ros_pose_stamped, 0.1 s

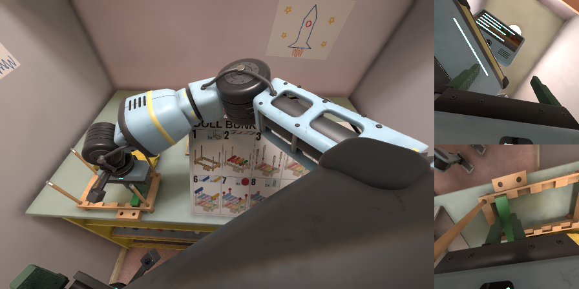R 485 49 60, 0 0 -100, 54 84 0, 21. L 225 92 306, 0 -20 98, 77 63 13, 110. Base. Head -30 50. Camera 162 -39 548, 56 -32 -76, -50 -87 0
right_pose: {position: {x: 0.4849, y: 0.0486, z: 0.0601}, orientation: {x: -0.279, y: -0.960, z: 0.000, w: 0.001}}
right_gripper: {position: 0.0211}
left_pose: {position: {x: 0.2247, y: 0.0920, z: 0.3056}, orientation: {x: 0.091, y: 0.041, z: -0.420, w: 0.902}}
left_gripper: {position: 0.1100}
base: {forward: 0.0000, left: 0.0000, turn_left: 0.000}
head: {pan: -0.525, tilt: 0.871}

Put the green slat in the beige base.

right_pose: {position: {x: 0.4843, y: 0.0476, z: 0.0603}, orientation: {x: -0.279, y: -0.960, z: 0.000, w: 0.001}}
right_gripper: {position: 0.0000}
left_pose: {position: {x: 0.2248, y: 0.0922, z: 0.3058}, orientation: {x: 0.091, y: 0.041, z: -0.420, w: 0.902}}
base: {forward: 0.0001, left: 0.0001, turn_left: 0.000}
